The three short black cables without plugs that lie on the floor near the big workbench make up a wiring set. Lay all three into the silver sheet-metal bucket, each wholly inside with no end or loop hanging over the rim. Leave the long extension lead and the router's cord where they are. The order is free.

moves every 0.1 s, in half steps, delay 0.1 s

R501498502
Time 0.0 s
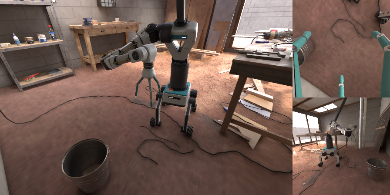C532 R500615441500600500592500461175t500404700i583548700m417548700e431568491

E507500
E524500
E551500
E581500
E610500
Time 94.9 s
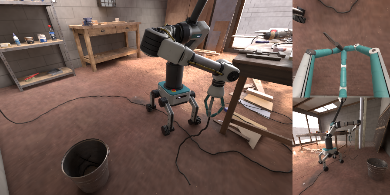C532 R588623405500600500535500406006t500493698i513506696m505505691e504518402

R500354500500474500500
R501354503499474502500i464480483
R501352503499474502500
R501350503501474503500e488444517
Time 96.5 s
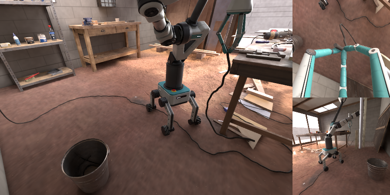C532 R588535405500600500578500437006t500493699i513507696m505505691e502485413

hold
R501498503
R501498503500500500500
hold
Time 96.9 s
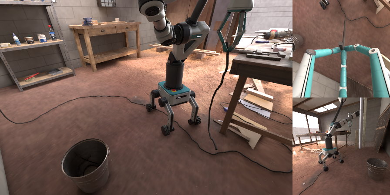C532 R588535405500600500578500438006t500493699i513506696m505505691e503485413

R501498503
hold
hold
hold
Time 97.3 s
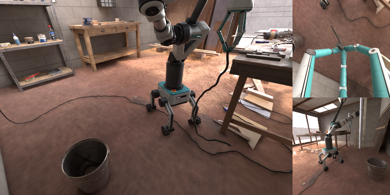C532 R588535405500600500578500438006t500493699i513506696m505505691e503485413

hold
B501497497
B503491491
R499498502 B507481481
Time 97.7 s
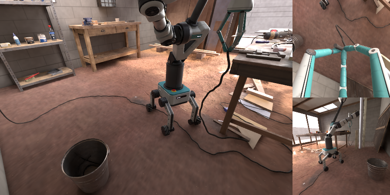C532 R586535404499600500578500437006t500493699i513506696m505505691e500485413

B510471471
B512462462
B514454453
B517447446
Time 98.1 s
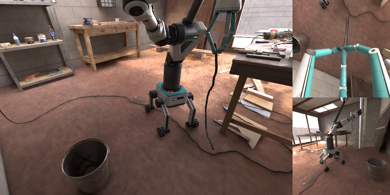C532 R563535394499600500572500430006t500493699i513506696m505505691e472485411

B519442440
B519438435
B520434432
B520432431
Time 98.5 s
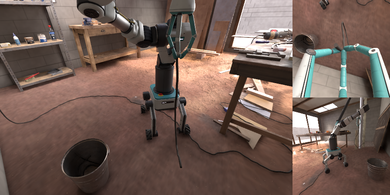C532 R514535381500600500558500419006t500493699i513506696m505505691e426485414

B520432430
B520433431
B520436434
B518440438
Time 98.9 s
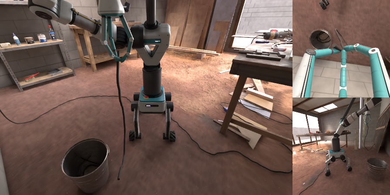C532 R449535378500600500539500408006t500493698i513506696m505505691e377485426

B516446444
B515452451
B513460458
B510469467
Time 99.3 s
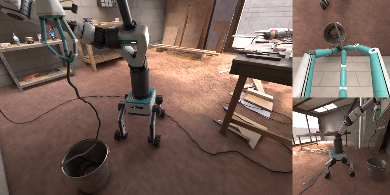C532 R407535384500600500525500403006t500493698i513506696m505505691e344485442

B507478477
B505488487
hold
hold
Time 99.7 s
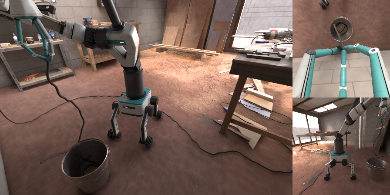C532 R394535387500600500520500402006t500493698i513506696m505505691e335484447

hold
hold
hold
hold
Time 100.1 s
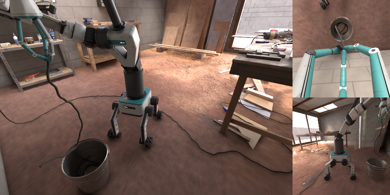C532 R396535386499600500520500402006t500493698i513506696m505505691e335485447

hold
hold
hold
hold
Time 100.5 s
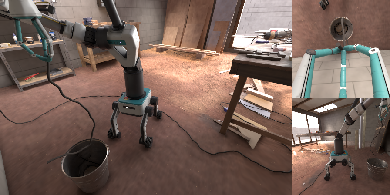C532 R395535387500600500520500402006t500493698i513506696m505505691e334485448

hold
hold
hold
hold
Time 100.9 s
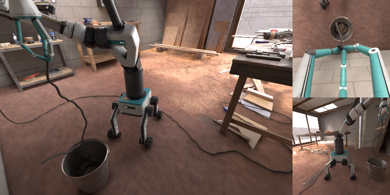C532 R395535387500600500520500402006t500493698i513506696m505505691e334485448

hold
hold
hold
hold
